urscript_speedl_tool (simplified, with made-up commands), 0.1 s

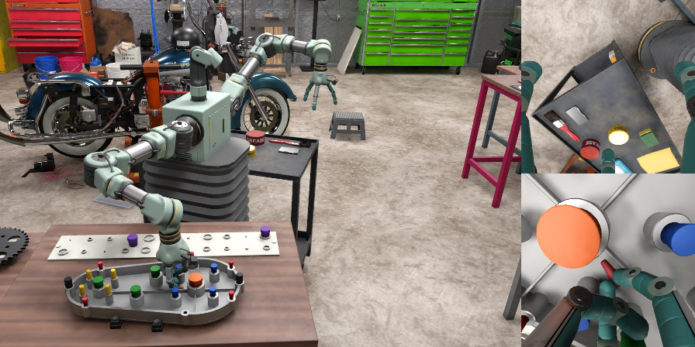R -233 878 1112, 7 100 0, -94 6 -32, 17, tips 0 28 100, 9 9 147, -8 4 146. L 274 610 2083, 0 100 0, -33 0 -94, 142, tips 0 82 147, 71 -41 147, -71 -41 147. Base. Camera 1909, 1 42 91, 100 -1 0

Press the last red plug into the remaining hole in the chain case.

right: speedl(in_tool([-0.008, 0.021, 0.002, -0.19, -0.04, 0.42]), a=5)
right: rq_move(230)
right: set_thumb([0.000, 0.000, 0.000])
right: set_index([0.000, 0.000, 0.000])
right: set_middle([0.000, 0.000, 0.000])
left: speedl(in_tool([0.000, 0.000, 0.000, 0.00, 0.00, 0.00]), a=5)
left: rq_move(0)
left: set_thumb([0.000, 0.000, 0.000])
left: set_index([0.000, 0.000, 0.000])
left: set_middle([0.000, 0.000, 0.000])
set_base([0.000, 0.000, 0.00])
